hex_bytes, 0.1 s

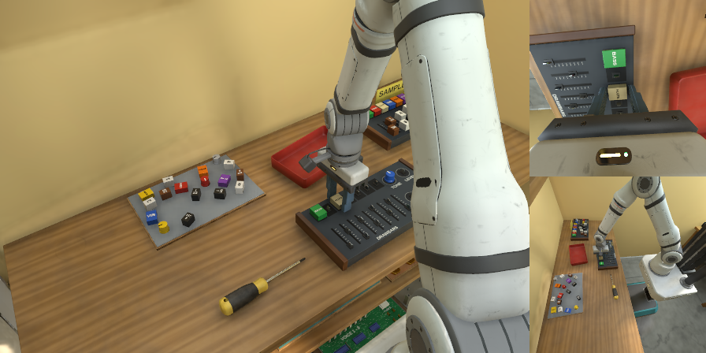R 131 646 644, 0 100 0, -54 0 84, 39. Base. Camera 1541, -4 66 75, 100 6 0

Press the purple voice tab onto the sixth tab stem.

800800800800800800A48800800800
